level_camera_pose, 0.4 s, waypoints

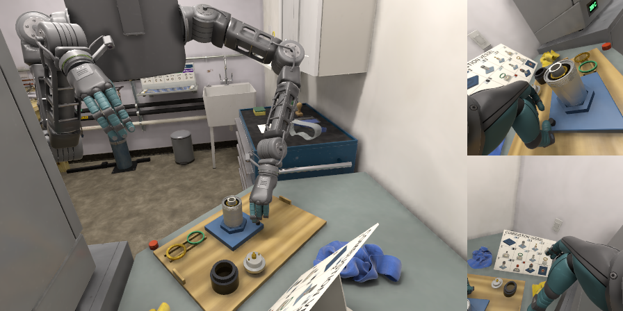R -237 156 516, 33 94 1, 43 -14 -89, 96, tips 15 -12 123, 21 106 124, 4 106 125, -13 107 122. L 38 532 650, -4 100 -8, 35 9 93, 12, tips 17 -28 107, 17 -66 108, 6 -43 74, -10 -40 66. Base. Camera 589, -3 43 90, 100 7 0
R441539379533594501543486411096t500500500i500500500m500500500r500500500 L510633412496600492535509593012t500500500i500500500m500500500r500500500 B500500500

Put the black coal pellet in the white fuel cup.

R441539379533594500543485411096 L510639412496600492535509593012t500501499i500501500
